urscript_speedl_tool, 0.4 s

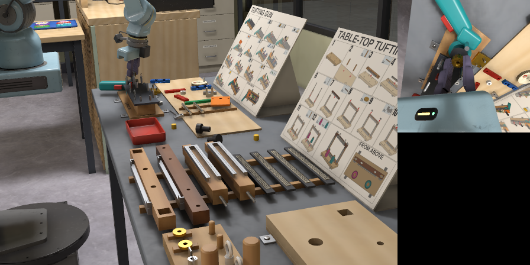R -226 384 1720, -18 98 10, 50 0 87, 20. Base. Camera 1218, -1 33 94, 100 4 0

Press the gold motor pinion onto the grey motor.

speedl(in_tool([-0.005, 0.000, 0.024, 0.00, 0.00, 0.00]), a=5)
rq_move(217)
set_base([0.000, 0.000, 0.000])
